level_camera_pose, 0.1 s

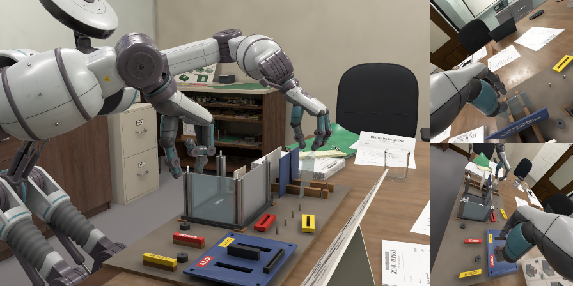R -58 258 963, -1 100 0, 81 1 59, 17, tips 22 32 153, 23 84 155, 9 54 92. L 276 312 1411, 0 100 -1, -89 0 45, 18, tips 21 -38 153, 34 -77 155, 9 -77 155. Base. Camera 1223, 0 21 98, 100 1 0
R486565491499600500581501559017t500500500i500500500m500500500 L569578603500600499411500545018t500500500i500500500m500500500 B500500500

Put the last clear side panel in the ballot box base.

R485565491499600500581501559017 L569579603500600500411500545018
